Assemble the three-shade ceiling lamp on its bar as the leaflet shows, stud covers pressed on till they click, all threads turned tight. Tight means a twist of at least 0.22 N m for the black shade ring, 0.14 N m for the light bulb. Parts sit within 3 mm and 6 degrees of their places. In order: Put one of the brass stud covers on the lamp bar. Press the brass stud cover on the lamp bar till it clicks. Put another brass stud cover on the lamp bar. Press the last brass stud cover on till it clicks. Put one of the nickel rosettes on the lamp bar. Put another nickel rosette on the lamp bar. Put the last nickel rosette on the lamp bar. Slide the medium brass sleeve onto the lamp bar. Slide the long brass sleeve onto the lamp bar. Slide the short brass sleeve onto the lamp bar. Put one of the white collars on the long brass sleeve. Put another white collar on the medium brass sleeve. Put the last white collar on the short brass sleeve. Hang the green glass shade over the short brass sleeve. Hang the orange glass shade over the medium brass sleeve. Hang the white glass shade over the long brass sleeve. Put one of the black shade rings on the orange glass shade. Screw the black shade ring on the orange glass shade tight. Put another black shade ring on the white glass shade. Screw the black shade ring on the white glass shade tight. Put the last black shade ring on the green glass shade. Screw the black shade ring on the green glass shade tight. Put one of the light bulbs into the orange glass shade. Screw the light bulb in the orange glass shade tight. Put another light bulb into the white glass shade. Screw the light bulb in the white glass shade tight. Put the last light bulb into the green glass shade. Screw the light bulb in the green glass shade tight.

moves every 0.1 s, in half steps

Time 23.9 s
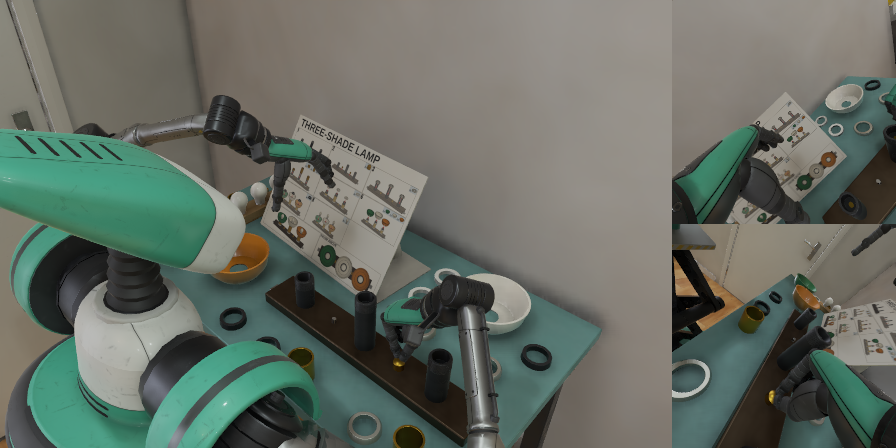C535 R527687420500600500430500571000t515539625i517551626m506543574r490540566l479539560e538668328 L483637474513599507414515451096t515512623i521394624m504394625r487393622l472396602e381622490

R500508500t501505498i501495498m500500498r500500499l500500499
R500514500m501500497r500500497l501500498
R500516500m501500497l501500497
R502518500500500502500i500495499m500500497r500500497
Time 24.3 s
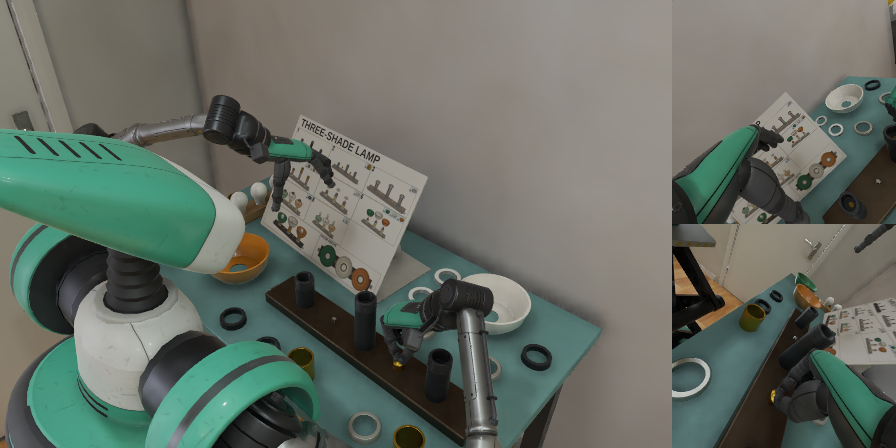C535 R526689420500600501430500571000t515539624i517550625m507543571r490540563l479539557e538668327 L483637474513599507414515451096t515512623i521394624m504394625r487393622l472396602e381622490

R502520500t500505499m500500497r500501498l500501498
R504522499r500501498
R504522499t502521492i503482492l500501499
Rt505536482i507469481m500501498r499501498l500501498
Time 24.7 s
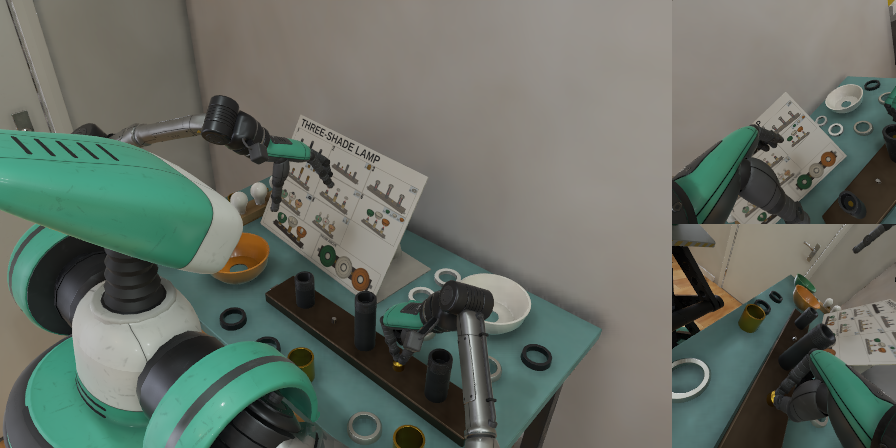C535 R526690421499600502430498571000t514539624i518548625m506543569r490541561l479540556e537669327 L482637474513599507414515451096t515512623i521394624m504394625r487393622l472396602e381622490

Rt507543474i509461472m500500497r499500497
Rt506538478i507465476m500500497r500500497l500501498
Ri508464475m500500497r500501497l500501498
R506516497t508533482i507468480m500501499r500501499l500500499
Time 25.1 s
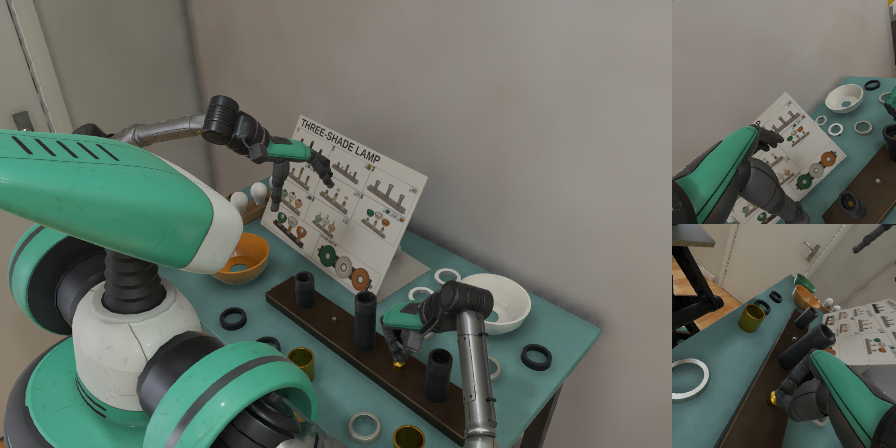C535 R526690421499600502430498571000t512542623i517548624m506544565r490541558l478541553e537669327 L482637474513599507414515451096t515512623i521394624m504394625r487393622l472396602e381622490

R506506497t505515493i502487493m500500503r500500502l501499502
R506494497t504492500i499511500m500500506r500499504l500499503
R504484497t503483501i497522501m500500506r500497505l500498506
R500478498i497518501m500500506l500499504
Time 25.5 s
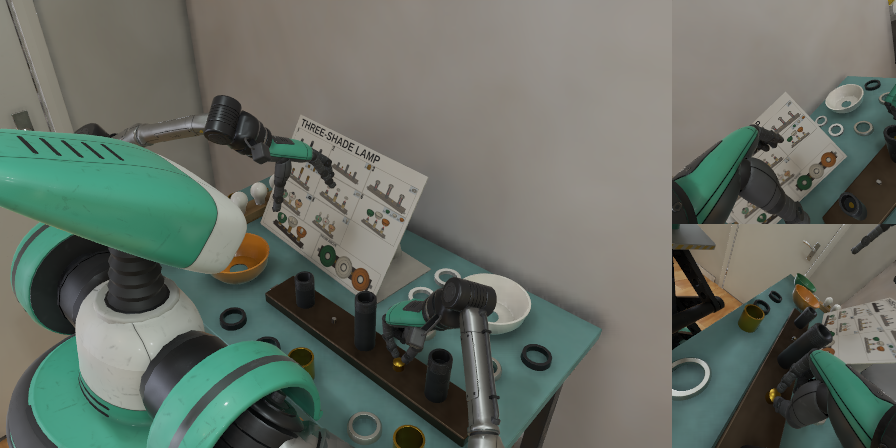C535 R527688420499600500430499571006t515532624i516562625m507544571r490540563l478539557e538668328 L483637474512599507414514451096t515512623i521394624m504394625r487393622l472396602e381622490

Ri498511501r500499503l501499503
hold
hold
Rr500501501
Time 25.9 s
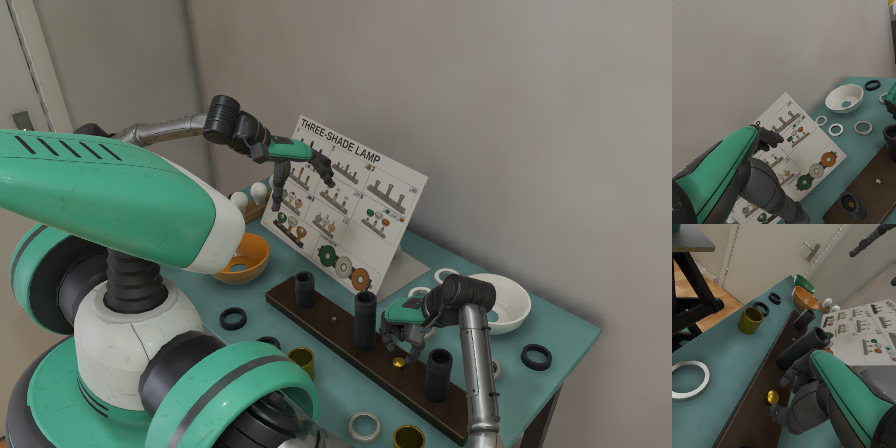C535 R527687420500600500430499571015t515525624i516568626m507544574r490539565l479539559e538668328 L483637474513599507414515451096t515512623i521394624m504394625r487393622l472396602e381622490

R500494500r500501501
R500486500t500501500r500501501
R500468502r500500501
R498450502500500498500
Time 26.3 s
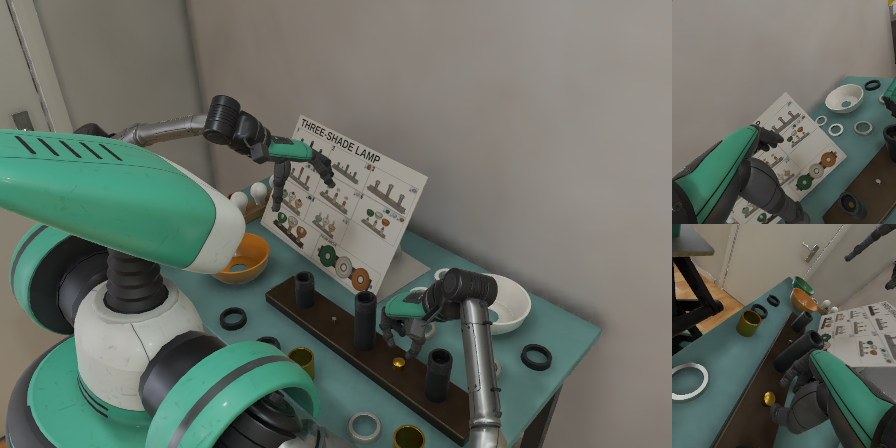C535 R527682421500600500430499571015t515526624i516568626m507544574r490540566l479539559e539667329 L483637474513599507414515451096t515512623i521394624m504394625r487393622l472396602e381622490

R498428502e516472522
R500414500
R502410500
R500418500
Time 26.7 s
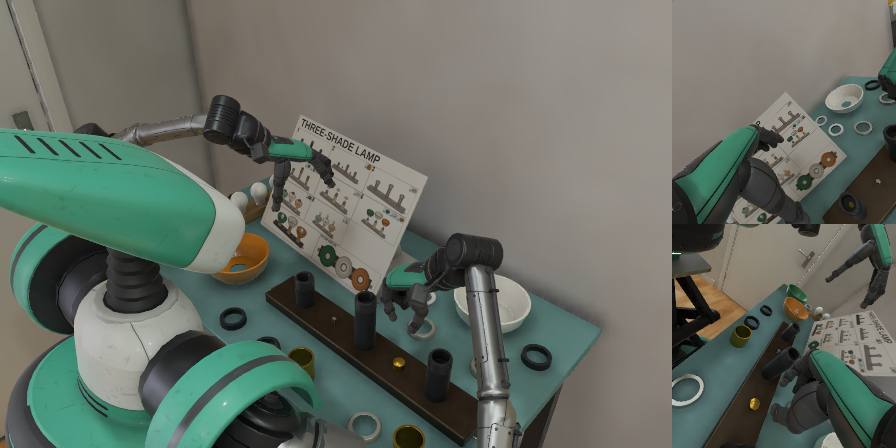C535 R527668421501600500430500571015t515526624i516568626m507544574r490540566l479539559e542661334 L483637474513599507414515451096t515512623i521394624m504394625r487393622l472396602e381622490

R500432500
R500452500
R500472500
hold
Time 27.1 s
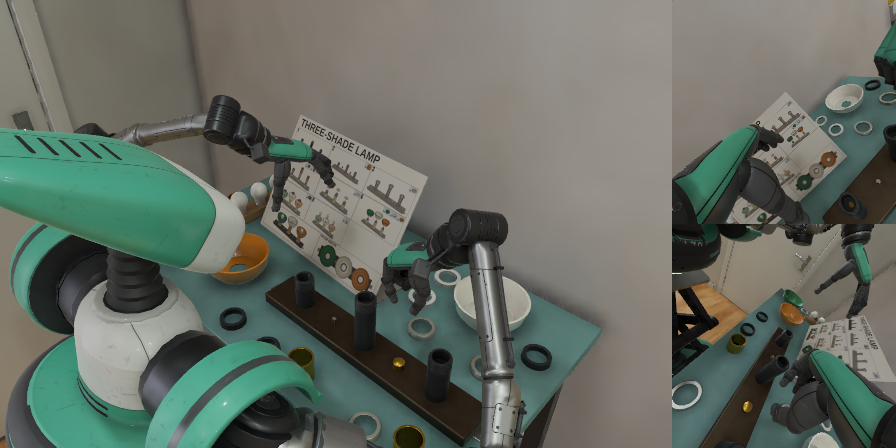C535 R527657421500600500430500571015t515526624i516568626m507544574r490540566l479539559e544657339 L483637474513599507414515451096t515512623i521394624m504394625r487393622l472396602e381622490

hold
hold
B501504500
B502515500
B503531500
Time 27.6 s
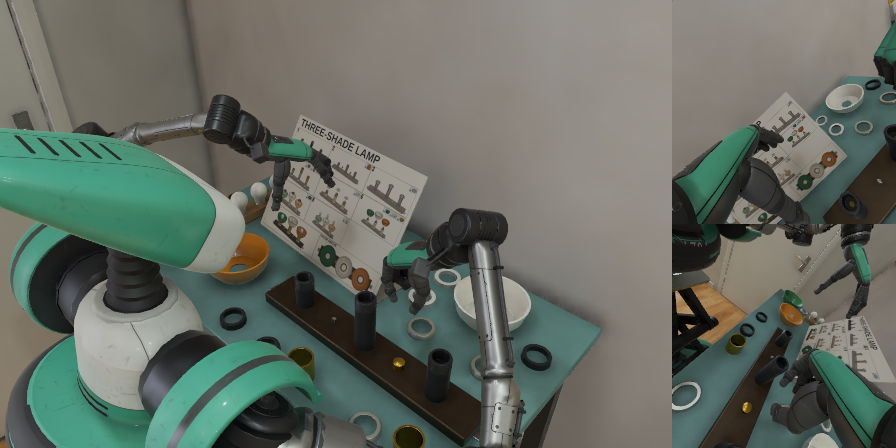C535 R527657421500600500430500571015t515526624i516568626m507544574r490540566l479539559e542657341 L483637474512599508414515451096t515512623i521394624m504394625r487393622l472396602e380622492

B504543500
B505549500
B504546500
B503536500
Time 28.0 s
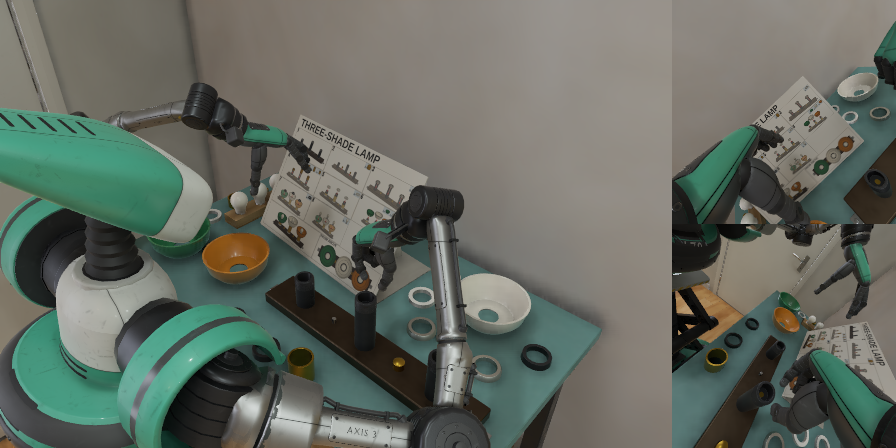C535 R513657438501600500430501571015t515526624i516568626m507544574r490540566l479539559e531657355 L469637491513599507414515451096t515512623i521394624m504394625r487393622l472396602e368622506

B502519500
hold
hold
hold
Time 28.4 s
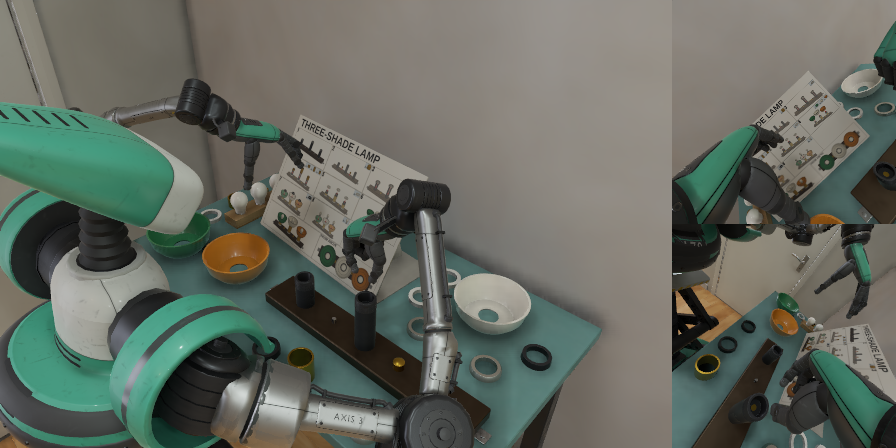C535 R511657440500600500430500571015t515526624i516568626m507544574r490540566l479539559e528657359 L467637494513599507414515451096t515512623i521394624m504394625r487393622l472396602e365622510

R496498503
hold
hold
hold
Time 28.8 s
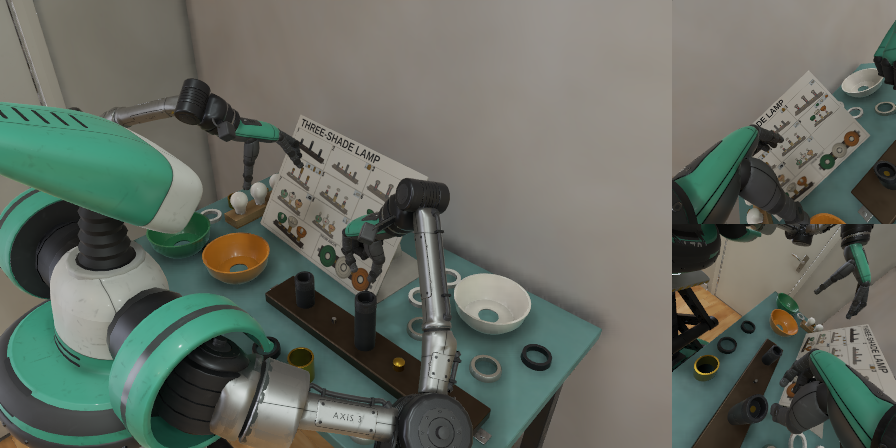C535 R510657441500600500430500571015t515526624i516568626m507544574r490540566l479539559e528657359 L466637495513599507414515451096t515512623i521394624m504394625r487393622l472396602e365622510

hold
hold
hold
hold
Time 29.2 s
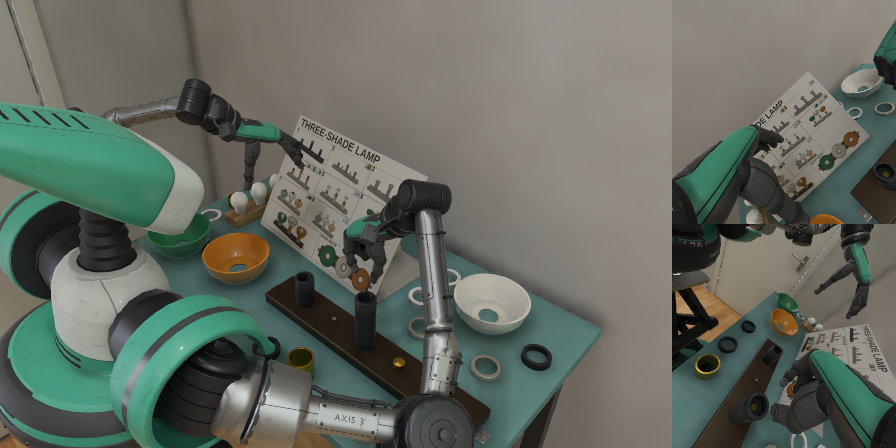C535 R511657440500600500430500571015t515526624i516568626m507544574r490540566l479539559e528657359 L467637494513599507414515451096t515512623i521394624m504394625r487393622l472396602e365622510

L501500496496500499500
L504504487489500498500
L509506478479498495500
L511510468468496491500
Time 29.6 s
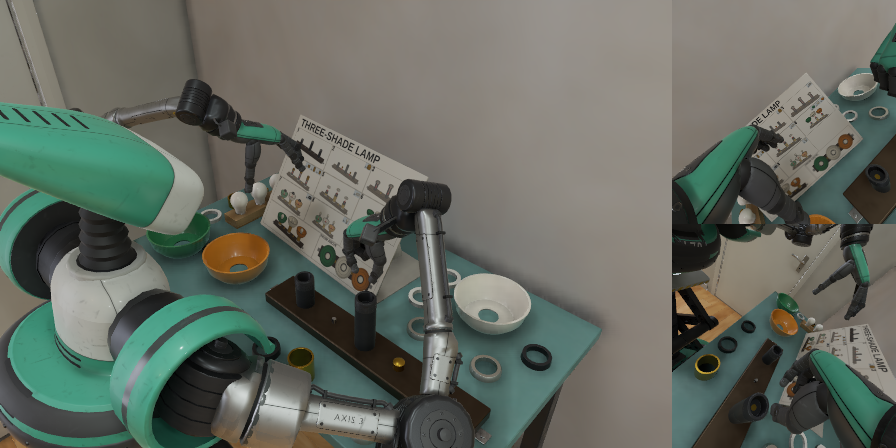C535 R511657440500600500430500571015t515526624i516568626m507544574r490540566l479539559e528657359 L467638492514599503414513450096t515512623i521394624m504394625r487393622l472396602e365623510

L515510457456494489500
L517508446443492489500
L520500438433488489500e498508500
L521494430421484491500
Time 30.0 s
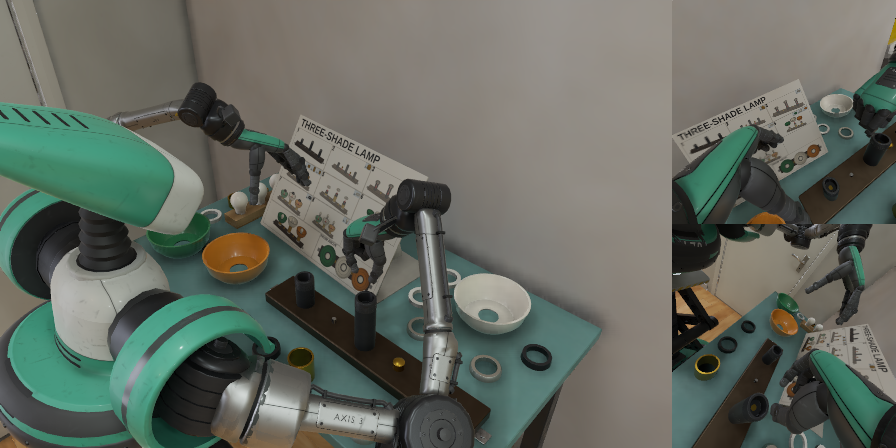C535 R511657441500600500430500571015t515526624i516568626m507544574r490540566l479539559e528657359 L472639480522591465418498442096t515512623i521394624m504394625r487393622l472396602e365625510

L520484428410480493500
L521470430398478495500
L520454438387474501500
L522440450377470506500
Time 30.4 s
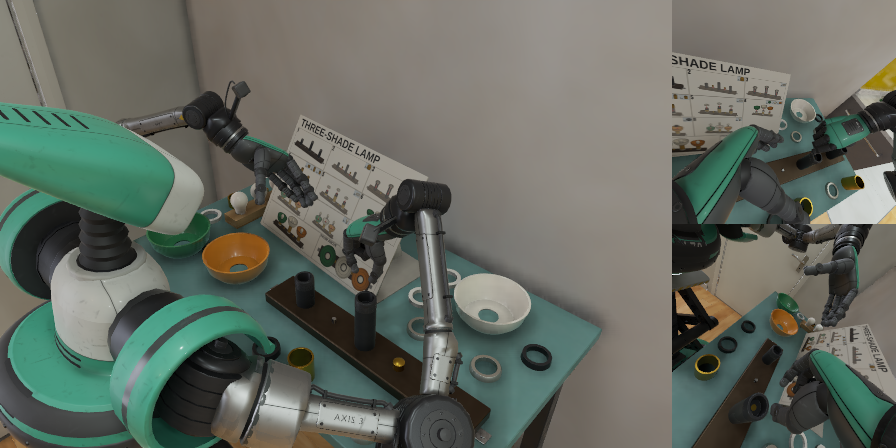C535 R511657440500600500430500571015t515526624i516568626m507544574r490540566l479539559e528657359 L476634465532557424426466442096t515512623i521394624m504394625r487393622l472396602e365630511

L523428468368466514500
L525420490359466519500
L527418518350466527500
L527420542345470532500
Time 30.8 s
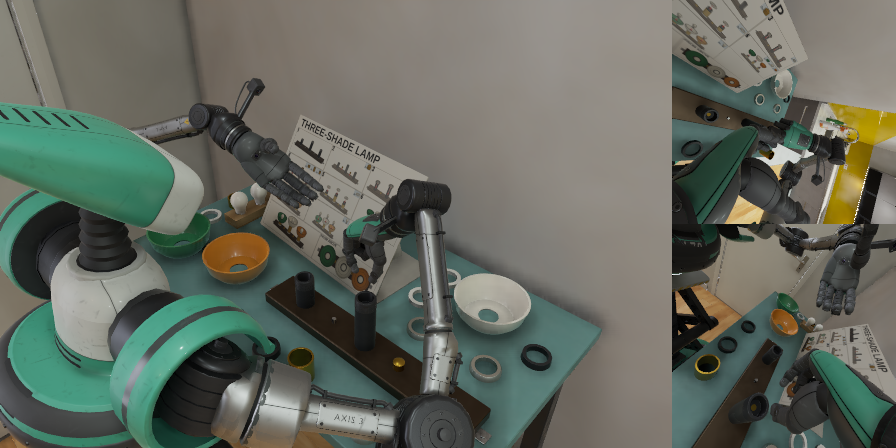C535 R511657440500600500430500571015t515526624i516568626m507544574r490540566l479539559e528657359 L482614460554473420446416493096t515512623i521394624m504394625r487393622l472396602e364635511

L524418557347476529500e491520497
L519420568350480525500e491516497
L517434580352482525500e491516497
L514454599356482524500
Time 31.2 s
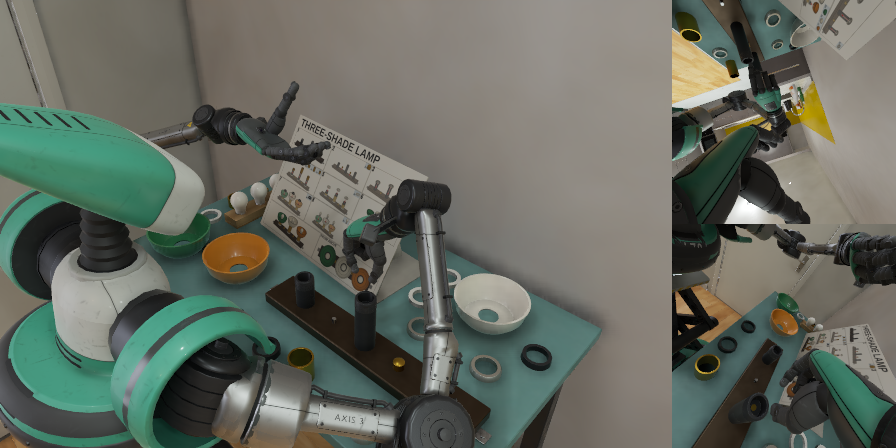C535 R511657441500600500430500571015t515526624i516568626m507544574r490540566l479539559e528658359 L488597476573433486458440568096t515512623i521394624m504394625r487393622l472396602e362639510

L506472621364476521500
L496488636371470517500
L488512638375468517500e481510493
L482538627379470518500e483510493
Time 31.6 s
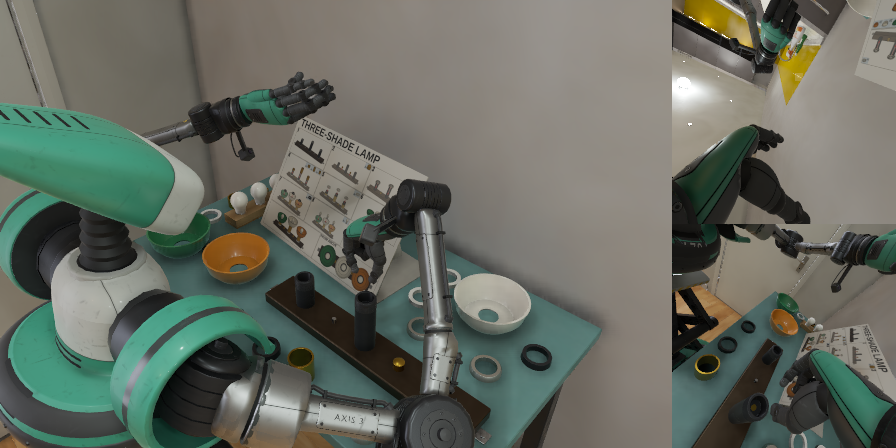C535 R511657441500600500430500571015t515526624i516568626m507544574r490540566l479539559e528658359 L489594501578458546449501586096t515512623i521394624m504394625r487393622l472396602e359640509

L477562607384472521500e483508493
L470576588390474522500e483504493
L466588564394474524500e485504494
L462592543403476524500e485502494
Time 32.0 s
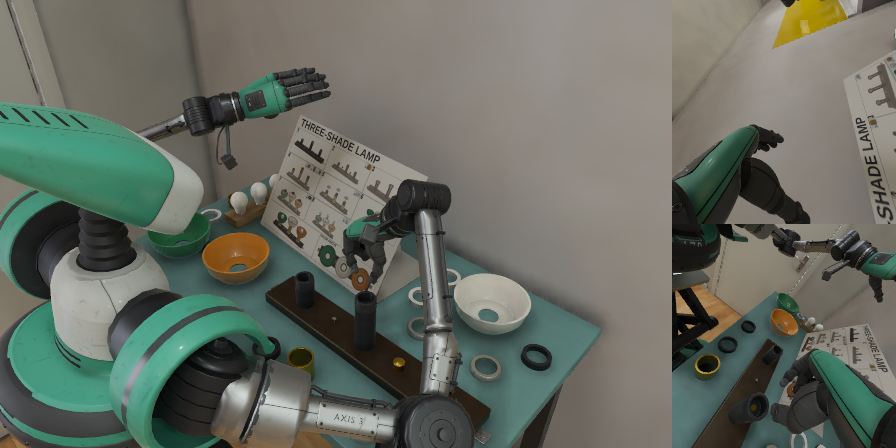C535 R511657440500600500430500571015t515526624i516568626m507544574r490540566l479539559e528657359 L483612524566528570429553547096t515512623i521394624m504394625r487393622l472396602e355641508

L459590521411478527500e485500494
L456584503417480528500e485498494
L456576491425482527500e489498496
L453574487434482527500e485498494
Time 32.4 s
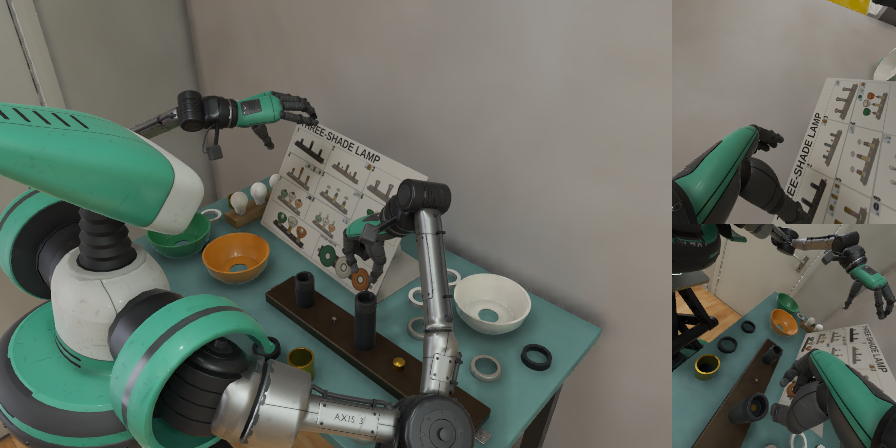C535 R511657441500600500430500571015t515526624i516568626m507544574r490540566l479539559e528657359 L473632525547574547415552503096t515512623i521394624m504394625r487393622l472396602e352641506

L449572488440480528500e487498494
L451562488446482527500e491498495
L455550485455484524500
L463538486465488520500
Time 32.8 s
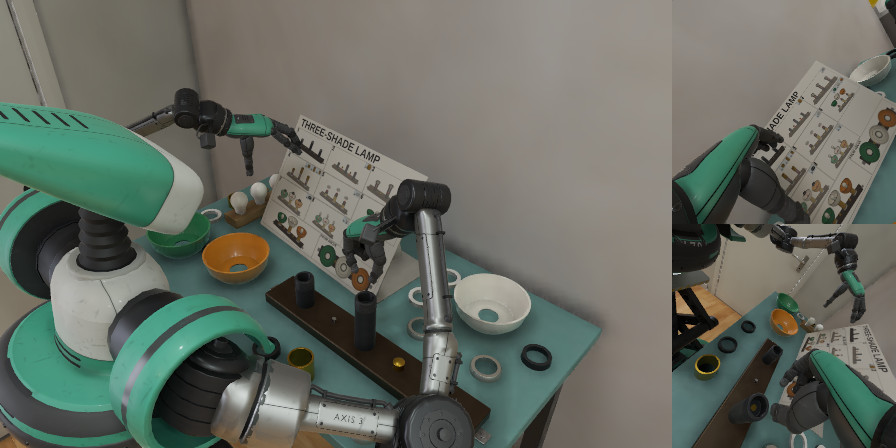C535 R511657441500600500430500571015t515526624i516568626m507544574r490540566l479539559e528657359 L463646521527594519408532475096t515512623i521394624m504394625r487393622l472396602e349641505

L471526487474490514500
L480516491482494511500
L489506494
hold
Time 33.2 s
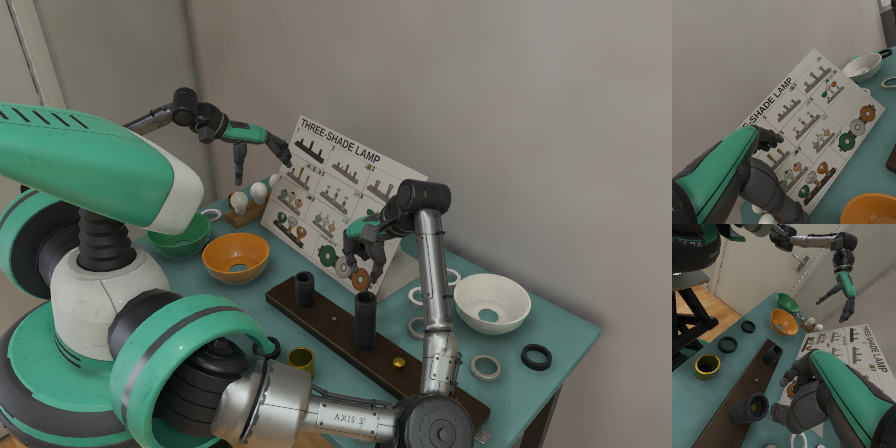C535 R511657441500600500430500571015t515526624i516568626m507544574r490540566l479539559e528657359 L458650519519598507408520467096t515512623i521394624m504394625r487393622l472396602e348640505

hold
L500500500
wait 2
Li499500500m500513500r500505501
Li497500500m500539491r500528499l501515506
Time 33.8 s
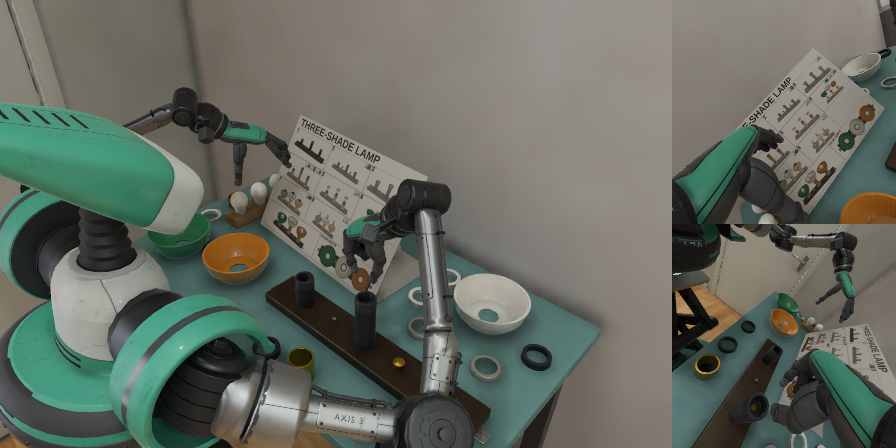C535 R511657441500600500430500571015t515526624i516568626m507544574r490540566l479539559e528657359 L458650519519598507408520467096t515512623i521394624m504402625r487397622l472396602e348640505

Li495500500m501556468r501560477l505546502
Li495500500m502546454r502559452l507563478
Lm502523460r505534448l506547454
Lm501506479l504519457
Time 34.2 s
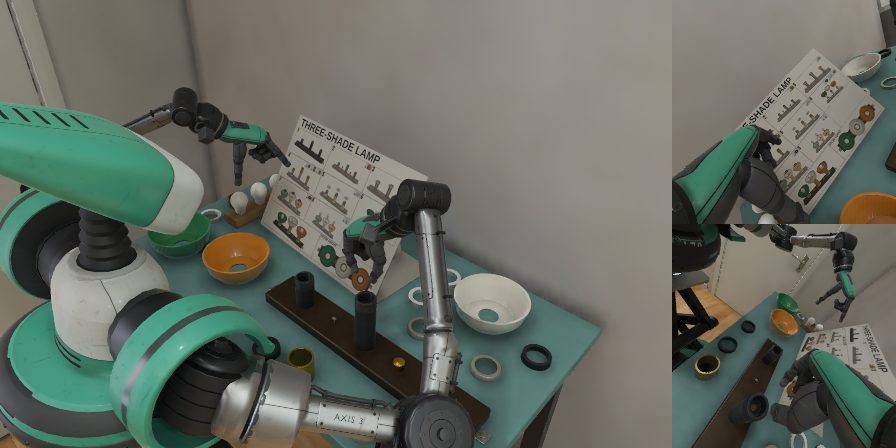C535 R511657441500600500430500571015t515526624i516568626m507544574r490540566l479539559e528657359 L458650519519598507408520467072t515512623i515395624m506456578r490461573l478463573e348640505

Ll500500480
Lr500499497l501500496
Ll501499497
Ll501500498
Lt500498501i500506502l500499498
R510490500500506500500 L499496508498498500500t500493502i500513502
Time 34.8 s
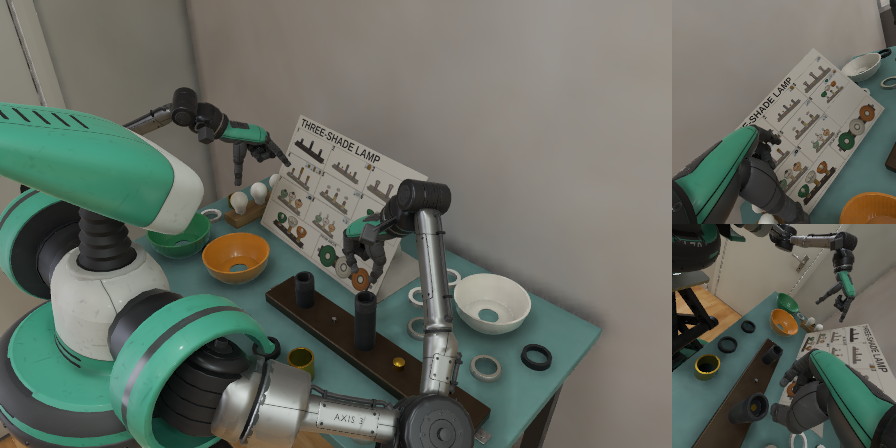C535 R511657441500600500430500571015t515526624i516568626m507544574r490540566l479539559e528657359 L458650519519598507408520467071t515512623i515396624m506457575r490460566l479461560e348640505

R525480502502516502500 L497490521498498502500t500488501i500516501
R549464504505530503500 L493482544499496504500t500487501i500512500
R570450507507544505500 L488474565499494506500t500490500i500510500
R588440508509554507500 L484466586497494507500i500511500
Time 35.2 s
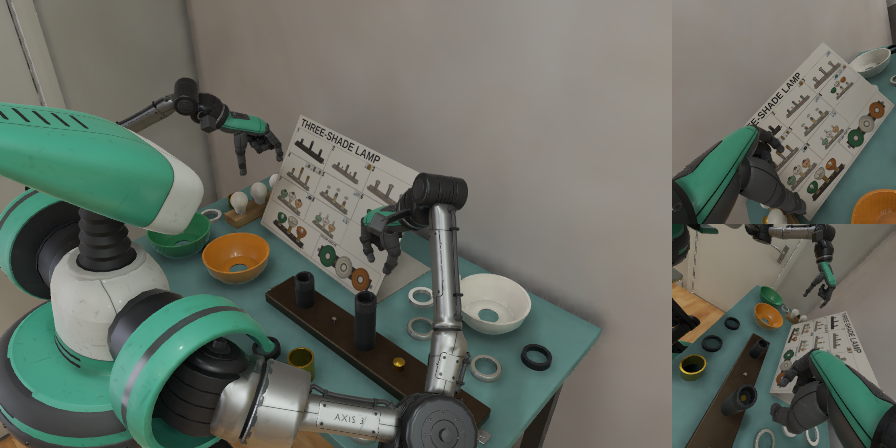C535 R518652441499600502441498581015t515526624i516568626m507544574r490540566l479539559e529654357 L457647525517598506408518465050t515499626i515412625m506457575r490460566l479461560e351640506

R599440508511560506500 L482462600497492509500t500497498i500511500
R599446508511562504500 L481462607497492509500t500492500i500510500
R597454508511562502500 L482466608497492509500t500489500i500505500
R578466507508550501500 L483482602497492509500t500489500i500503500
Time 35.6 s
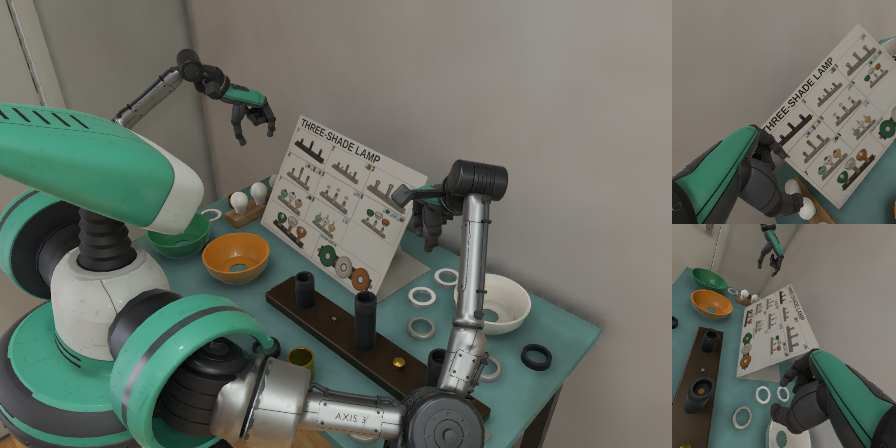C535 R539639443497599511484488598015t515526624i516568626m507544574r490540566l479539559e530649355 L453639548510599504409511460034t515490625i515426626m506457574r490460566l479461560e361640510

R556478505506536499500 L483504594497492509500t500490500
R529488503504520497500 L485538582497492507500t500495499i500509498m500500499r500500499l500500499
L487568571499494506500t500501500i500501500m500499500r499500500
L490592560501494504500t500499500i500501500m500499500
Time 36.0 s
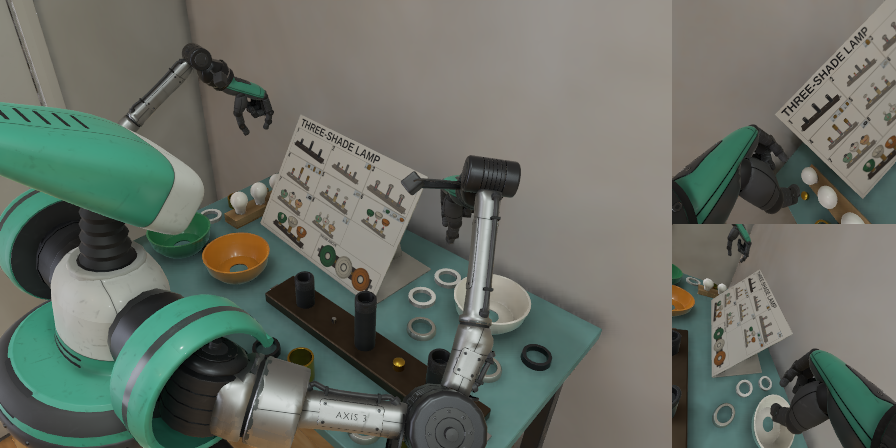C535 R547636444500599515501485599015t515526624i516568626m507544574r490540566l479539559e530648354 L450643563506600502411506456023t515481624i515430625m506457574r490460566l479461559e368640511

L490602552501496504500t500498500i500496501m500500501
L490606548499496504500
L492608548499496504500r501500500e502520498
L493608546e506522497
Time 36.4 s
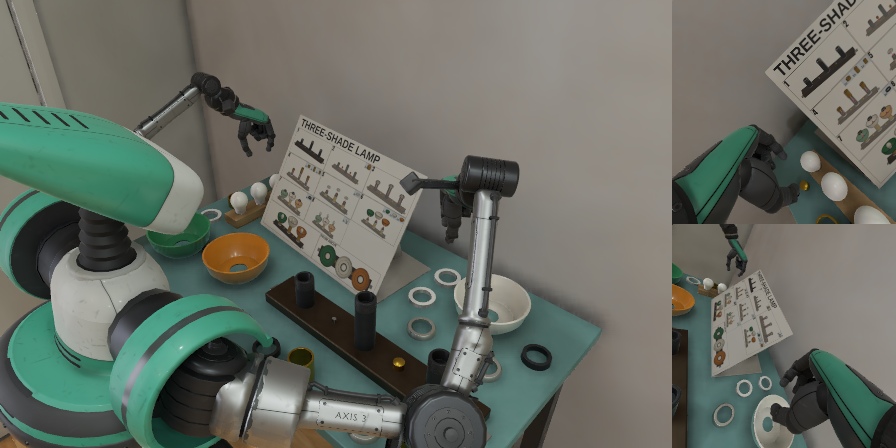C535 R547636444500599515501485599015t515526624i516568626m507544574r490540566l479539559e530648354 L448667575502600500412502453023t515480624i515427626m506456575r490460566l478461559e368645511

L491606546500496502500l500500501
L492596540500496502500
L493584534500496502500
L496560523500498502500
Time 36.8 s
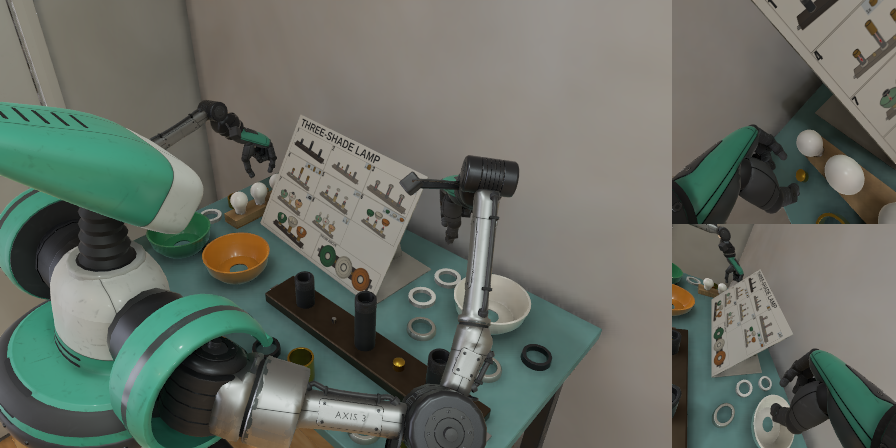C535 R547636444500599515501485599015t515526624i516568626m507544574r490540566l479539559e530648354 L447687584501600500413500451023t515480624i515427626m506457575r490460566l478461560e372651510

L498538514
L499518506
hold
L498500500
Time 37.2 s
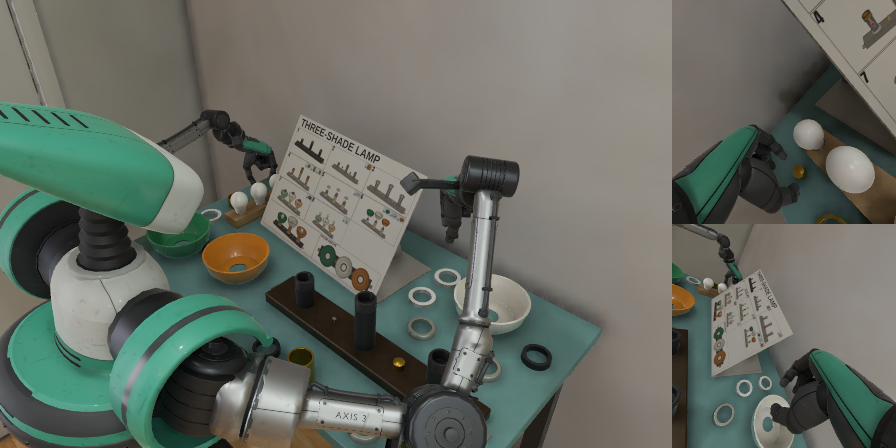C535 R547636444500599515501485599015t515526624i516568626m507544574r490540566l479539559e530648354 L447692586500600500413500451023t515480624i515427626m506457575r490460566l478461560e374652510

hold
L500500500
L502508500
L506518497
L506530497
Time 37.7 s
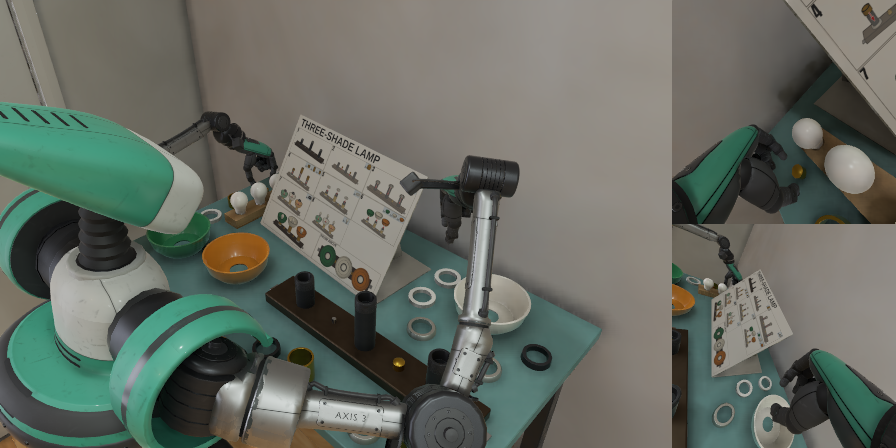C535 R547636444500599515501485599015t515526624i516568626m507544574r490540566l479539559e530648354 L447694586500600500413500450023t515480624i515427626m506457575r490460566l478461560e374653510

L506536499
L504532499
L504522499
L500512500
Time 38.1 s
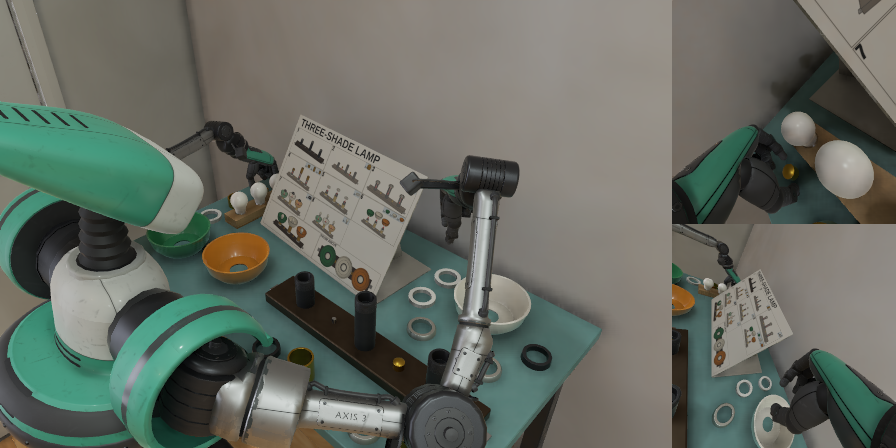C535 R547636444500599515501485599015t515526624i515568626m507544574r490540566l479539559e530648354 L448700585500600500413500450023t515480624i515427626m506457575r490460566l478461560e375655509

hold
hold
hold
Lt500496500i500505500
Lt500495500i500506500
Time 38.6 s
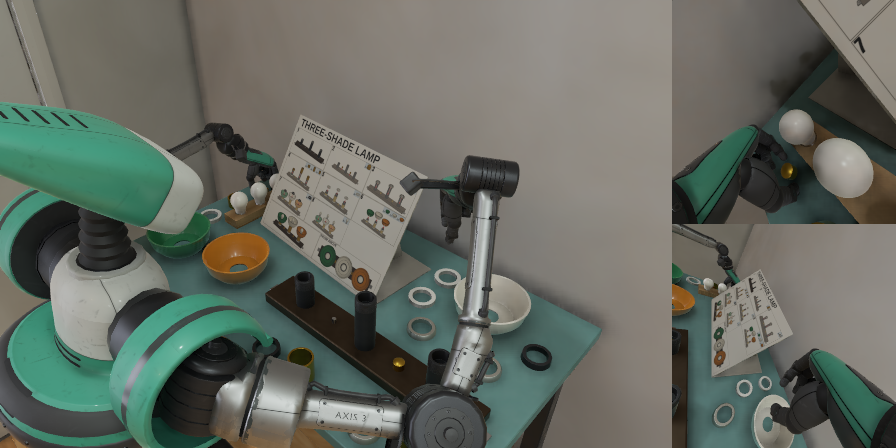C535 R547636444500599515501485599015t515526624i516568626m507544574r490540566l479539559e530648354 L448701585500600500413500450020t515478624i515429626m506457575r490460566l478461560e375655509

Li500506500
Lt500496500i500506500
Lt500496500i500506500
Li500506500
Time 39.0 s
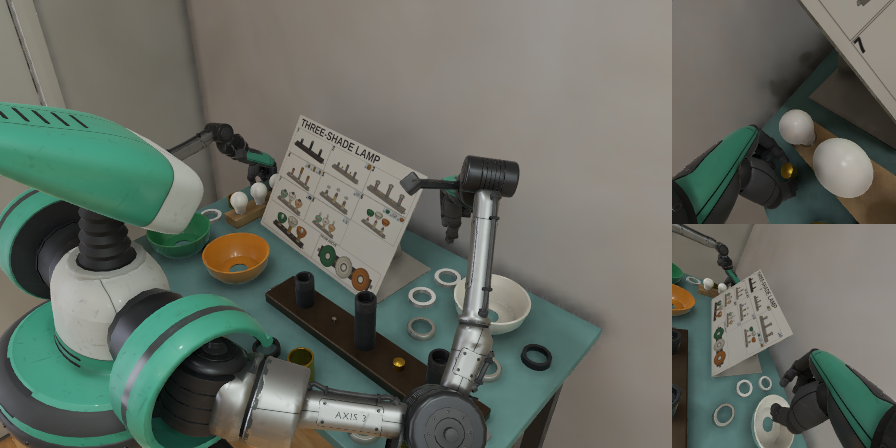C535 R547636444500599515501485599015t515526624i516568626m507544574r490540566l479539559e530648354 L448701585500600500413500450011t515473624i516436626m506457575r490460566l478461560e375655509

Lt499496500i500507500
Lt500496500i501507500
Lt500498500i500504499m500500499l501500499
Lt501493498i501507497m500500498r500500498l501500498
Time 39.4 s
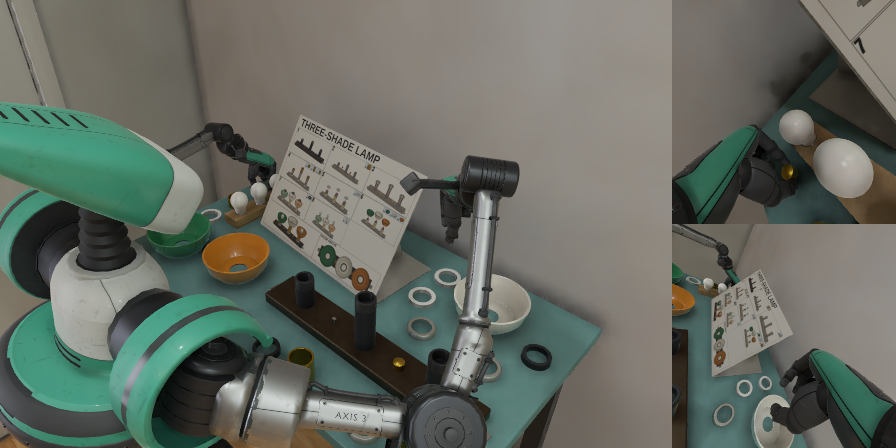C535 R547636444500599515501485599015t515526624i516568626m507544574r490540566l479539559e530648354 L448701585500600500413500450009t515472625i516440626m506456574r490460566l479461560e375655509

Lt501489497i501511496m500500497r500500497l501500497
Lt502488496i502511496m500500497
L500496500t501487496i502512496m500500497r500500497l500500497
L500492500t501488497m500500497r499500497
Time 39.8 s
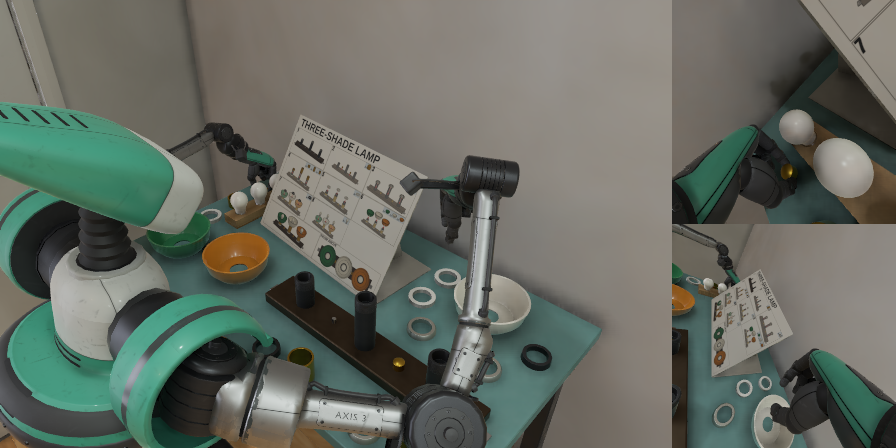C535 R547636444500599515501485599015t515526624i516568626m507544574r490540566l479539559e530648354 L448701586500600500413500450008t515471624i516441626m506456571r491460562l479461556e375655509

L500482500m500500497l500500498
L500464498m500500497r500500497l501499498
L500440498
L501414496m500500497r500499497l500499498
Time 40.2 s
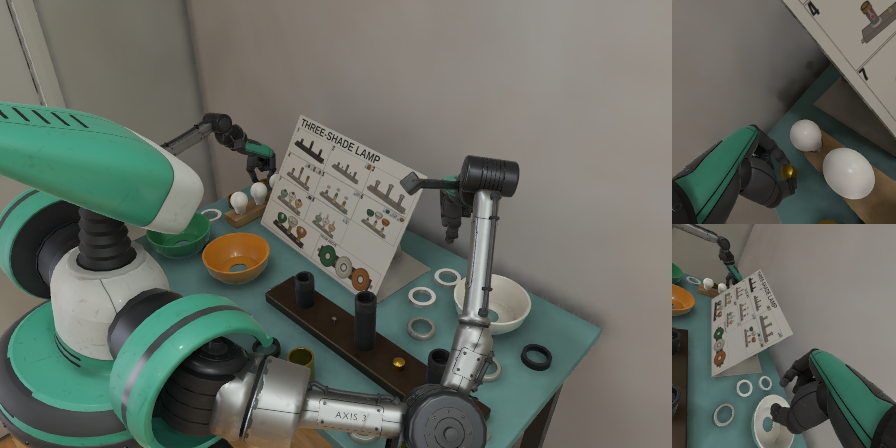C535 R547636444500599515501485599015t515526624i515568626m507544574r490540566l479539559e530648354 L448692585500600500413500450008t515471624i516441626m506456568r490460559l479460554e374653510

L504400489
L508392476498498500500m500500497l500500498e493462509
L513392465e493462507
L516394453500498502500t502488497m500499497r500499499l500499499
